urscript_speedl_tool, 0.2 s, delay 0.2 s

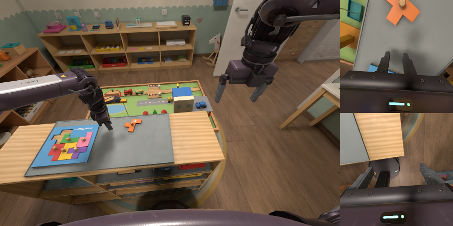R 215 286 311, 0 100 0, 100 0 4, 110. L -320 545 389, 0 100 0, 43 0 -90, 29. Base. Camera 624, -1 76 65, 100 1 0

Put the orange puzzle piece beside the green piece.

speedl(in_tool([0.000, 0.000, 0.000, 0.00, 0.00, 0.00]), a=5) # right
rq_move(0) # right
speedl(in_tool([0.186, 0.012, 0.008, -0.02, 0.01, -0.20]), a=5) # left
rq_move(187) # left
set_base([0.000, 0.000, 0.00])
